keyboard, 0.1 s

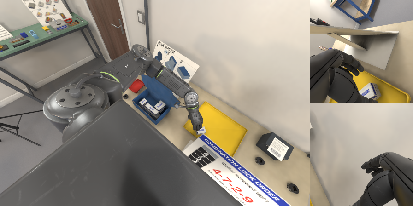R 520 296 95, 6 94 33, 19 -34 92, 81, tips 13 -10 103, 18 89 104, 3 90 105, -11 90 102, -24 88 86. L 225 607 206, 19 98 7, -30 -1 95, 56, tips 13 -5 105, 18 -73 106, 4 -74 106, -11 -73 102, -22 -73 92. Base. Head 42 60. Camera 1601, 0 87 50, 100 0 0

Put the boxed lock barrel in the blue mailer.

L> d19 f9 s4 e2
